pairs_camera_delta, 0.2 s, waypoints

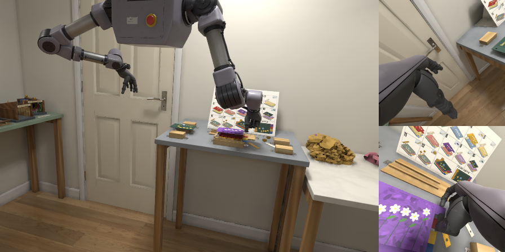R 309 33 1343, -17 96 24, 41 -15 90, 8, tips 15 29 109, 22 60 110, 5 44 67, -12 41 60, -27 39 54. L -362 -210 1503, -7 97 24, -42 19 -89, 96, tips 15 12 123, 26 -105 124, 5 -106 125, -16 -106 122, -40 -102 103. Base. Camera 400, 7 -97 -24

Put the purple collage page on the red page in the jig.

R: position x=+0 y=+5 z=+1 rotation rx=+0.4 ry=-0.1 rz=+0.3 grip=-8 thumb thumb_x=+1 thumb_y=+5 thumb_z=-2 index index_x=+0 index_y=-4 index_z=-2 middle middle_x=+0 middle_y=+0 middle_z=+0 ring ring_x=+0 ring_y=+0 ring_z=+0 little little_x=+0 little_y=+0 little_z=+0 | L: position x=+0 y=+0 z=+0 | base forward=+0 left=+1 turn_left=+0.0
